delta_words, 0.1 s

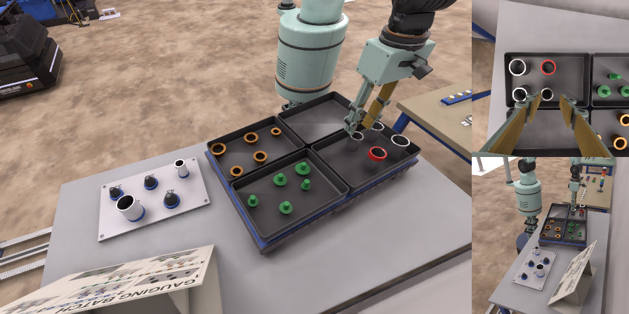R 344 474 507, -2 100 -1, -94 -2 -33, 53. Base. Camera 666, -6 77 64, 100 7 0

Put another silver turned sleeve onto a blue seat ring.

R right 9 down 8 away 1 tipright 1 B500500500
